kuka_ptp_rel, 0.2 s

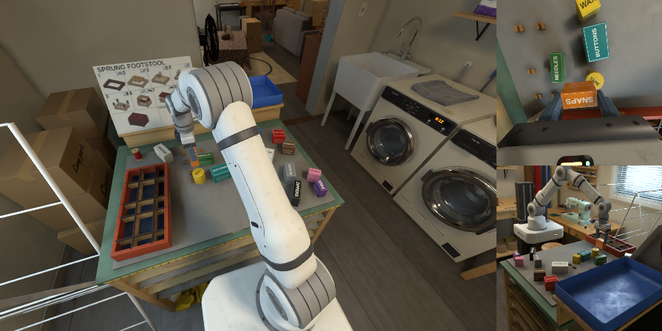R joints -16 38 85 0 56 106, 643 171 151, 1 0 -100, -100 -1 -1, 64. Torso joints 544. Base. Camera 0 126 715, 65 -20 -73, -30 -95 0

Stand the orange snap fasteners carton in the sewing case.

PTP_REL {A1 -3.81, A2 2.98, A3 -5.48, A4 0.05, A5 2.48, A6 4.12}
GRIP(61.1)
